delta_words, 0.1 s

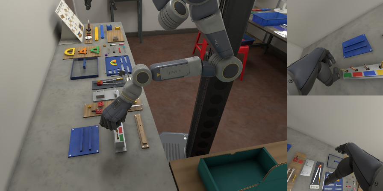R -181 231 906, 0 100 0, -100 0 7, 96, tips 15 -12 123, 21 106 124, 4 106 125, -13 107 122, -28 104 102. L -111 573 532, 0 100 0, 86 0 51, 5, tips 18 -32 106, 18 -62 108, 6 -43 74, -10 -40 66, -22 -39 59. Base. Camera 700, 0 62 78, 100 0 0

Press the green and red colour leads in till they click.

R right 0 L right 1 down 4 away 1 tipaway 0 open 1t500500500i501500500m500500500r500500499l500500500 B500500500
